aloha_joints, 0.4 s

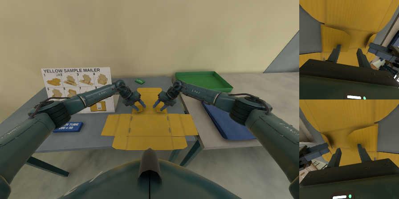R joints 71 22 -87 58 -73 61 -155, 571 -58 43, -1 54 -84, 0 -84 -54, 50. L joints 67 23 -80 58 -78 64 -154, 570 61 44, -1 -55 -84, 0 -84 55, 50. Torso joints 411. Base. Head 0 43. Camera 112 0 544, 73 0 -68, 0 -100 0
[1.176, 0.394, -1.392, 1.020, -1.366, 1.111, -2.692, 0.45, 1.233, 0.387, -1.513, 1.008, -1.272, 1.061, -2.705, 0.46, 0.411, 0.000, 0.000, 0.000, 0.001, 0.749]

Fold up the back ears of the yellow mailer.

[1.285, 0.403, -1.480, 1.096, -1.465, 1.199, -2.531, 0.63, 1.348, 0.389, -1.604, 1.082, -1.372, 1.143, -2.540, 0.63, 0.411, 0.000, 0.000, 0.000, 0.000, 0.749]
